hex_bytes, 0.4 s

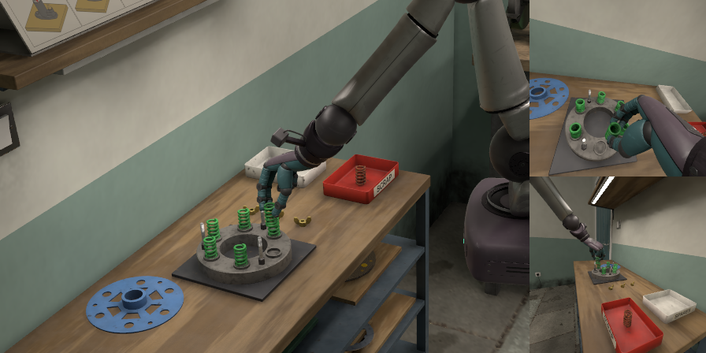R -55 838 1548, -29 94 -19, -54 0 84, 18, tips 16 28 124, 25 62 126, 6 61 125, -10 43 56, -22 42 51. Camera 1815, -4 44 89, 100 8 0

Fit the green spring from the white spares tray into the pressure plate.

79D7E09708138067F0F6F800800800800800800800800800800800800800800800
